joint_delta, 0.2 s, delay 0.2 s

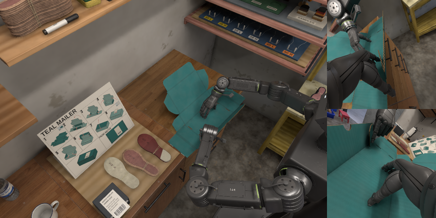R joints 58 34 -64 64 102 -70 -67, 562 -152 923, -7 5 -100, 10 99 5, 81, tips 12 -11 103, 18 89 104, 3 91 105, -11 90 102, -24 88 86. L joints 62 34 -81 105 65 -56 3, 461 7 945, -2 5 -100, -38 92 5, 61, tips 13 11 103, 13 -89 104, 5 -37 62, -8 -34 55, -18 -33 50. Torso joints 801. Base. Camera 221 696 2082, 39 -47 -79, -76 -65 1

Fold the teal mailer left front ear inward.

R489491498476501505488493t507515504i500500500m498486502 L576523549444631449411501t500500500i500499500m500500500r500500500l500501501 B500500500
